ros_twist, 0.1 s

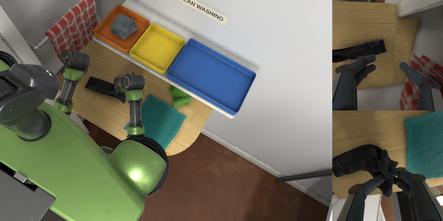R 427 85 138, 1 0 -100, -8 -100 0, 0, tips 0 -7 141, 12 9 145, -12 9 145. L 392 338 220, 16 13 -98, 10 98 15, 52, tips 0 35 145, 12 -34 147, -12 -34 147. Base. Camera 15 -260 1284, 37 9 -93, 50 -86 11

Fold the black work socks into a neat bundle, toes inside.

right_twist: {linear: {x: -0.005, y: 0.007, z: 0.000}, angular: {x: -0.02, y: 0.02, z: 0.02}}
right_gripper: {position: 0.000}
right_thumb: {thumb_x: 0.000, thumb_y: 0.000, thumb_z: 0.000}
right_index: {index_x: 0.000, index_y: 0.000, index_z: 0.000}
right_middle: {middle_x: 0.000, middle_y: 0.000, middle_z: 0.000}
left_twist: {linear: {x: 0.000, y: 0.000, z: 0.000}, angular: {x: 0.00, y: 0.00, z: 0.00}}
left_gripper: {position: 0.052}
left_thumb: {thumb_x: 0.000, thumb_y: 0.000, thumb_z: 0.000}
left_index: {index_x: 0.000, index_y: 0.000, index_z: 0.000}
left_middle: {middle_x: 0.000, middle_y: 0.000, middle_z: 0.000}
cmd_vel: {linear: {x: 0.000, y: 0.000}, angular: {z: 0.00}}
